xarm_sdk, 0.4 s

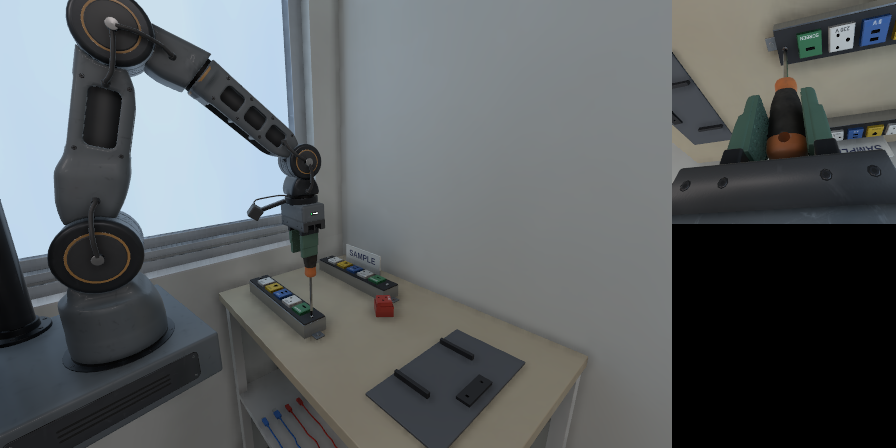R 396 -93 213, 0 0 -100, 18 98 0, 31. Base. Camera -28 -588 438, 70 66 -26, 68 -73 -2
arm.set_servo_cartesian([395.9, -92.8, 213.2, -180.0, 0.2, 169.8])
arm.set_gripper_position(284)
base.move(0.0, 0.0, 0.0)

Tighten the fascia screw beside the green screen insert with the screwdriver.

arm.set_servo_cartesian([398.9, -85.8, 209.1, -180.0, -0.1, 128.8])
arm.set_gripper_position(0)
